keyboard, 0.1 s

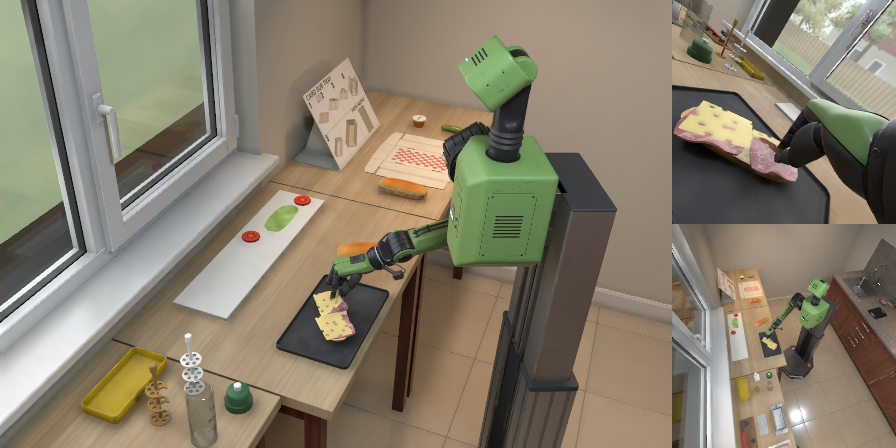R 26 1229 1527, -37 93 -3, -93 -37 -8, 0, tips 15 37 125, 17 52 126, 6 44 68, -10 41 61. Base. Camera 1281, 1 55 84, 100 -2 0

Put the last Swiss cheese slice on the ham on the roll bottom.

> d2 f1 w1
